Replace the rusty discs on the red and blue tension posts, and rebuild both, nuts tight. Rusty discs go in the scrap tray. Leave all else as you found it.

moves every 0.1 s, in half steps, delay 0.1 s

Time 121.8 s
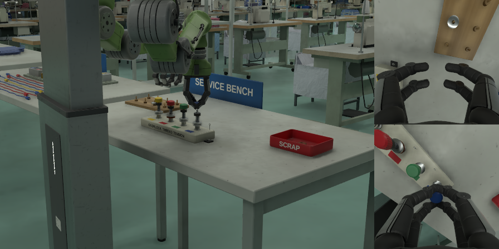C515 R507595669500600500600500496000t519496647i518503646m482503646r482497647e487547595 L481598757500600500558500582028t518522630i518478631m482479630r482522630e445550690

Rt499501499i500499499m500499499r500501499
Rm500499499
Rt499502499i500497499m500497499r500503499
Rt499504498i500494497m500494497r500507497
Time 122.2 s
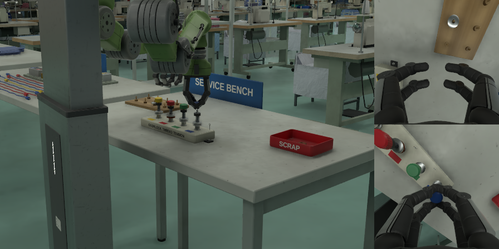C515 R506595669500600500600500496000t519496646i518503646m482503646r482496646e487547595 L481598757500600500558500582028t518522630i518478631m482479630r482522630e445550690

R501500498
R501504498i500495498m500495498r500505498
R501506498i500494498m500494498r500506497
R501508498
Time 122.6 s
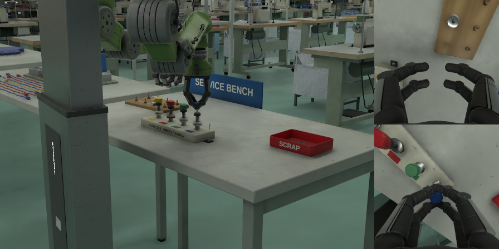C515 R507596669500600500600500496000t519497646i518503646m482503646r482497646e488547595 L481598757500600500558500582028t518522630i518478631m482479630r482522630e445550690

R501510498
R499510498t499503499i500495498m500496498r500505498
R497510497
R497508497i500496498
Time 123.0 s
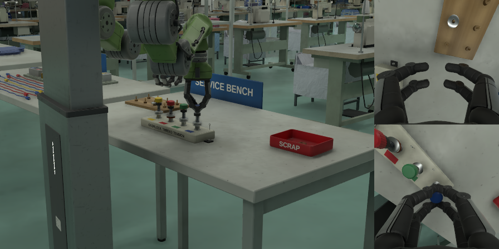C515 R507598669500600500600500496000t519496647i518503647m482503646r482497646e488548595 L481598757500600500558500582028t518522630i518478631m482479630r482522630e445550690

R499506498t499502499m500497499r500504499
R499502498
Rt499503498m500496498r500504498
Ri500495498
Rt499504498i500494497m500494497r500506497
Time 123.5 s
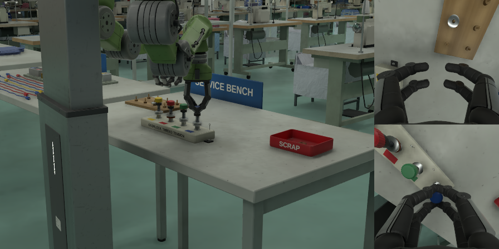C515 R507599669500600500600500496000t519497646i518503646m482503646r482497646e487548595 L481598757500600500558500582028t518522630i518478631m482479630r482522630e445550690

R499502498500508500500t499512494i500483490m500483491r500517490
R499502498500524500500t499520488i500471481m500472482r500529481
R499502498500552500500t499522486i500469479m500469479r500531479
R499502498500586500500t499523485i500468478r500532478
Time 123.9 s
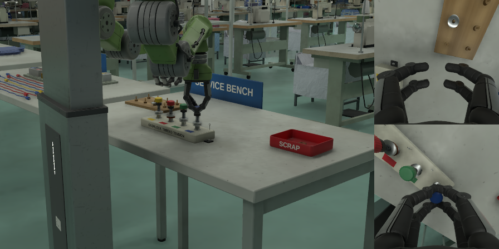C515 R507599669500600500598500478000t519496646i518503646m482503646r482497646e488549595 L481598757500600500558500582028t518522630i518478631m482479630r482522630e445550690

R499502498500608500500t499523486m500468478
R499502498500616500500t499524484i500466476m500467476r500533476 L499498498
R499502498500618500500t499524485i500467477m500467477r500533477
R499502498500618500500i500466476r500533476
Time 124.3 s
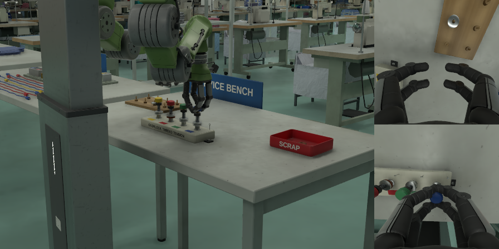C515 R507599669500600500553500415000t519497646i518503646m482503646r482497646e488553596 L481597757500600500558500582028t518522630i518478631m482479630r482522630e445550690

R499500498500616500500t499525484i500465475m500466475r500535475
R499500498500616500500i500466476m500466476r500534476
R499502498500618500500t499524485
R499500498500616500500
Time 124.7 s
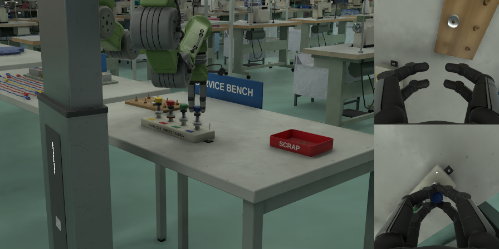C515 R507599669500600501472500404000t519497646i518503646m482503646r482497646e488558597 L481598757500600500558500582028t518522630i518478631m482479630r482522630e445550690

R499500498500616500500
R500502500500616500500m500467477r500533476e502506506
R501500498498616501500e501498504
R499500498500616500500t499523486i500467477m500467477r500533477e501498504
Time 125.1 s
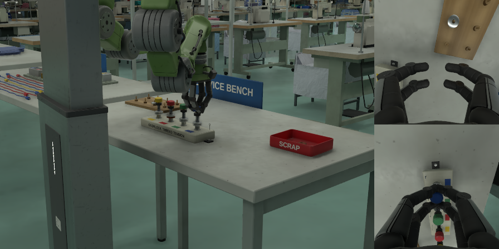C515 R507599669500600500410500456000t519497646i518503646m482503646r482497646e488559597 L481597757500600500558500582028t518522630i518478631m482479630r482522630e445549690

R499502498500616500500i500468478m500468478r500532478e501500502
R501500498500614500500e501498502
R501500498500616500500t499522486r500531478e501500502
R499500498500616500500t499521487i500469479m500469479r500531479e501500502
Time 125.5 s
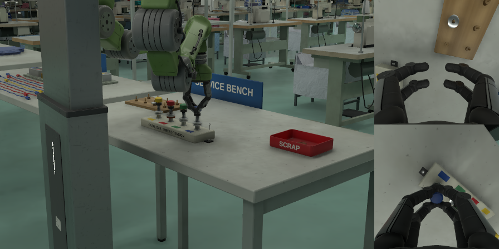C515 R507599669500600500407500537000t519497646i518504646m482503646r482497646e488559597 L481598757500600500558500582028t518522630i518478631m482479630r482522630e445549690

R499500498500616500500e500500500
R501500498500616500500t499522487e500500500
R499500498500616500500t499522486i500468478m500468478e500502500
R499500498500616500500t499522487i500469479m500469479e500502500
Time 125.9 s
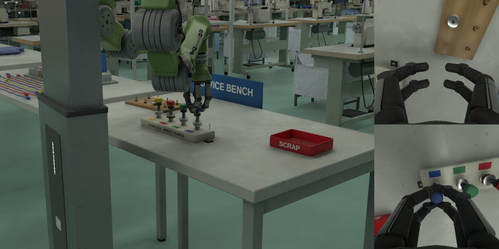C515 R507599669500600500465500594000t519497646i518503646m482503646r482497646e488559598 L481598757500600500558500582028t518522630i518478631m482479630r482522630e445549690

R499500498502616499500m500469479e500500500
R499500496502616499500e500500500
R499500496500616500500t499521487i500470480m500470480r500529480e500502500
R499500498500616500500t499520488i500471481m500471481r500528482
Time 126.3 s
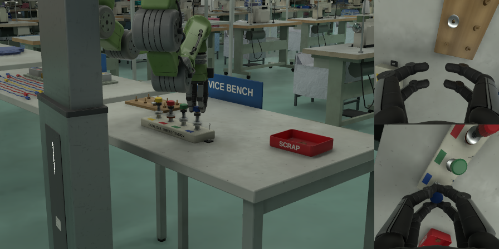C515 R507599669500600500546500589000t519497646i518503646m482503646r482497646e488560597 L481598757500600500558500582028t518522630i518478631m482479630r482522630e445550690

R499500498500600500500t499517490i500474484m500475484r500525484
R499500498500570500500t499506496i500489493m500489493r500511493
Rt499492499i500506499m500506499r500493499
R498498499500494500500t499488501i500513501m500513501r500487501
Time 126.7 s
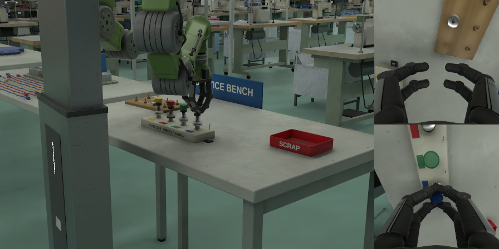C515 R507599669500600500584500554000t519496645i518502645m482503645r482497645e488562598 L481598757500600500558500582028t518522630i518478631m482479630r482522630e445550690

R497496497502454499500t499487502i500515502m500514502r500485502
R497496497502416499500t499490501i500514502m500513502r500487502
R499498496500392500500t500497500i500505501m500506501r500494501
R499500498500386500500i500501500m500501500r500499500
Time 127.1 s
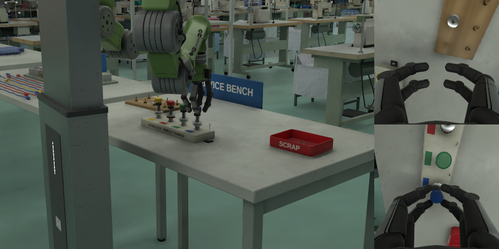C515 R507599669500600500546500589020t518482646i518518647m482518647r482482647e488560597 L481597757500600500558500582028t518522630i518478631m482479630r482522630e445550690

R499500498500386500500t500502500i500498500m500498500r500502500
R499500498500386500500
R499498498500386500500
R499498498500386500500
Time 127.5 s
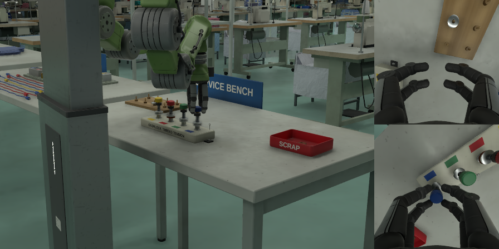C515 R507599669500600500476500597016t518484646i518516647m482516647r482484647e488557597 L481598757500600500558500582028t518522630i518478631m482479630r482522630e445550690

R499498498500386500500
R499500496500386500500
R499500496500386500500
R499500498500386500500
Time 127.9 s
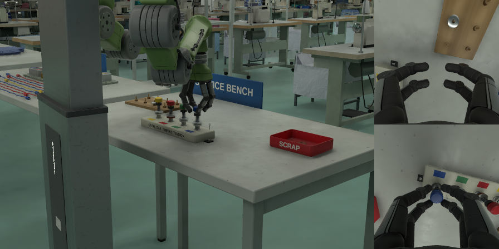C515 R507599669500600500408500539016t518484646i518516647m482516647r482484647e488553596 L481598757500600500558500582028t518522630i518478631m482479630r482522630e445550690

R499500498500386500500
R498498499502386499500
R497498497502384499500
R499498498500386500500
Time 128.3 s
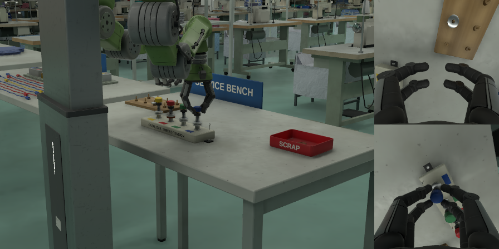C515 R507599669500600500405500468016t518484646i518516647m482516647r482484647e488550595 L481598757500600500558500582028t518522630i518478631m482479630r482522630e445550690

R499500498500386500500
R499500498500386500500e500496500
R499500496500386500500e499502498
R499498498502386499500e500502500
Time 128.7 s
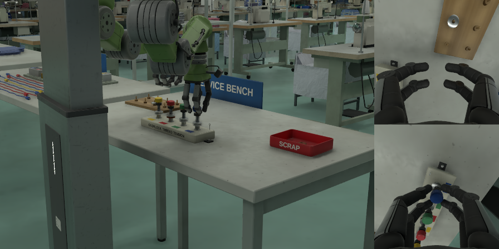C515 R507599669500600500468500405016t518484646i518516647m482516647r482484647e488548595 L481598757500600500558500582028t518522630i518478631m482479630r482522630e445550690

R499498498502386499500e499500498
R499498496500386500500
R497498497500384500500e501502502 Le500498500
R499498498500386500500
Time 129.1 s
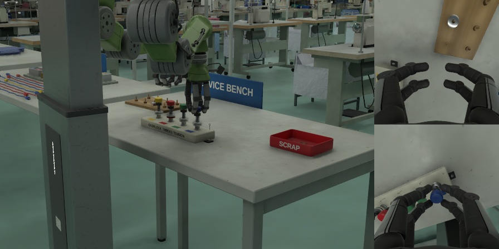C515 R507599669500600500549500413016t518484646i518516647m482516647r482484647e487547595 L481598757500600500558500582028t518522630i518478631m482479630r482522630e445550690

R499500498500386500500
R499498498500386500500
R498500499500402500500t500505500i500495500m500495500r500505500
R498496499502430499500
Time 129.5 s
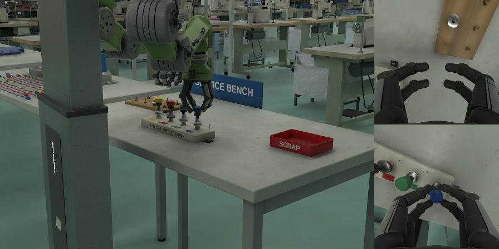C515 R507599669500600500594500465015t518484646i518516647m482516647r482484647e487545595 L481598757500600500558500582028t518522630i518478631m482479630r482522630e445550690

R497496497502460499500t500505500i500495500m500495500r500505500
R499498496500482500500t500505500i500495500m500495500r500505500
Rt500505500i500495500m500495500r500505500
Rt500505500i500495500m500494500r500505500
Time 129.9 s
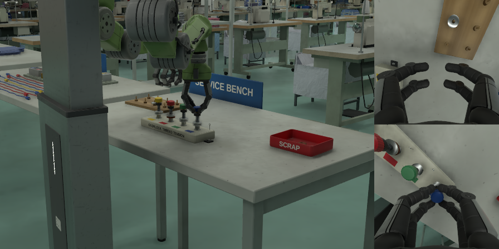C515 R507599669500600500600500491002t518492647i518509647m482510647r482491647e487543594 L481598757500600500558500582028t518522630i518478631m482479630r482522630e445550690

Rt500502500m500497500
R499498498t500512494i500482491m500481491r500518491
R499498498500504500500t500522487i500468480m500468480r500531481
R499500498502516499500t500523487i500468479m500467479r500531480e500514500 Le500498500
R498498499502536499500t500521488i500470480m500469479r500529480
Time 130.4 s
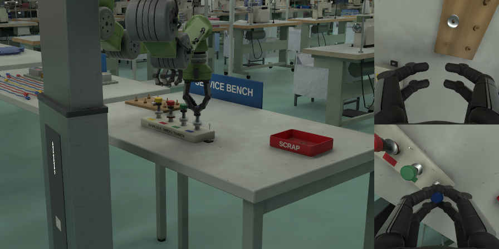C515 R507599669500600499599500488000t519497645i518503645m482504646r482497645e487544594 L481598757500600500558500582028t518522630i518478631m482479630r482522630e445549690

R498496499500568500500t500522486i500468478m500468477r500531479
R498498499500596500500t499521487i500469479m500468478r500530480
R499498498500612500500t499522486i500467477m500467476r500531478
R498498499500614500500t499525483i500464473m500464472r500534474
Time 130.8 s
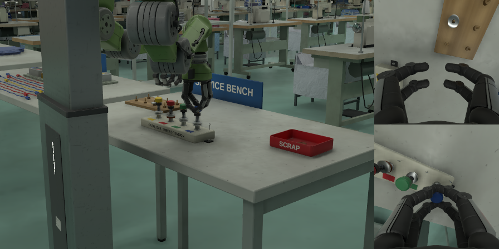C515 R507599669500600500579500439000t519498645i518504645m482504646r482498645e487548595 L481598757500600500558500582028t518522630i518478631m482479630r482522630e445549690

R498498499500614500500t499527481i500461469m500461468r500537470
R499498498500614500500r500537471
R499498498500614500500
R498498499500614500500
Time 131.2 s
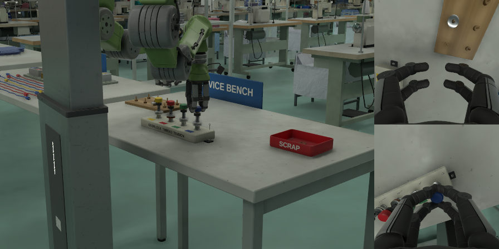C515 R507599669500600500519500402000t520498645i518504645m482504646r482498644e488552596 L481598757500600500558500582028t518522630i518478631m482479630r482522630e445549690

R498498499500614500500
R498498499500616500500
R497498497500616500500
R497496497500614500500 L498498499
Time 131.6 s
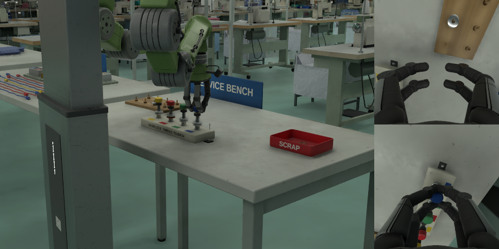C515 R507599669500600500432500426000t520498645i518504645m482504646r482498644e488557597 L481598757500600500558500582028t518522630i518478631m482479630r482522630e445549690

R498498499500614500500e501506502
R498498499500614500500
R498496499500614500500e501500502
R498498499500614500500e501500504
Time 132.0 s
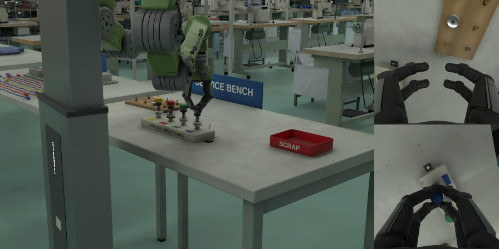C515 R507599669500600500401500489000t520498645i518504646m482505646r482498644e488559597 L481597757500600500558500582028t518522630i518478631m482479630r482522630e445549690

R498498499500614500500e501498502
R498498499500616500500i500460468e500498500
R498498499500616500500m500459467e500498500
R498498499500614500500e500500500
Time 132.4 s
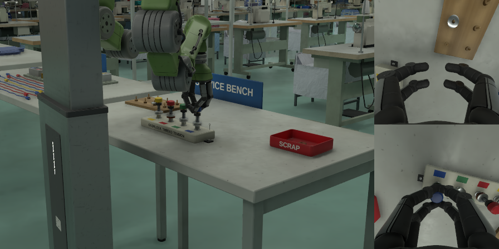C515 R507599669500600500425500566000t520498645i518505646m482506647r482498644e488559597 L481597757500600500558500582028t518522630i518478631m482479630r482522630e445549690

R498498499500614500500e500500500
R498498499502614499500e500498500
R498498499502614499500
R498498499500614500500i500459467e501500502 Le500502500
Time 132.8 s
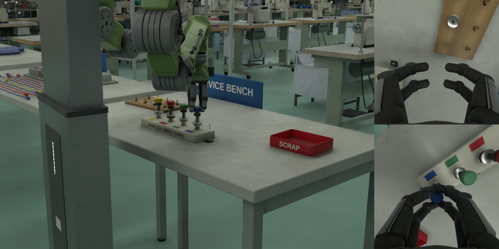C515 R507599668500600500497500600000t520498644i518505646m482506647r482498644e488559597 L481597757500600500558500582028t518522630i518478631m482479630r482522630e445549690

R498498501501614502500
R498498501500610500500t499526482i500459467m500459467r500535472
R498498501500586500500t499517489i500468478m500469478r500526482
R498498501500552500500t499500498i500490493m500490493r500504496
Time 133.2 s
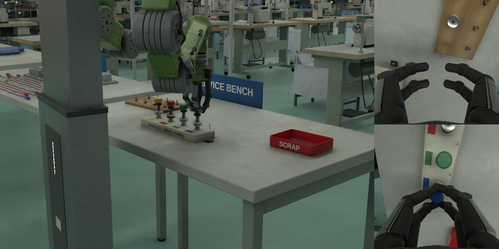C515 R507599668500600500576500565000t520498644i518507647m482506647r482499644e488561598 L481597757500600500558500582028t518522630i518478631m482479630r482522630e445549690

R498498501502510499500t499488502i500507499m500507499r500487502
R498498501502472499500t499488502i500510500m500510500r500485503
R498496499500432500500t499486503i500514502m500511502r500485504
R497498497499402498500t499494501m500509501r500489503
